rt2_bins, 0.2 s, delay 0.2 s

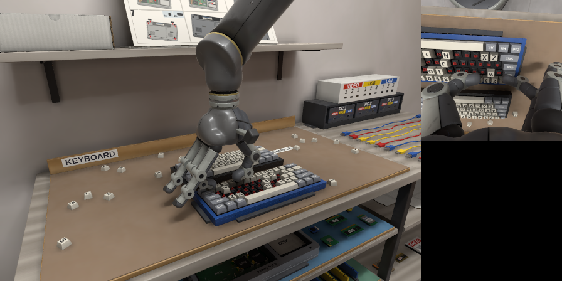R 526 -71 55, -1 0 -100, 39 92 0, 42, tips 0 -34 158, 30 119 162, 0 32 161, -30 119 162. Base. Camera 203 349 352, 61 -71 -35, -76 -65 -2

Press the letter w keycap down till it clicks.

0 132 138 136 136 125 128 150 128 120 139 128 127 129 128 133 139 128 128 128 128 128 128
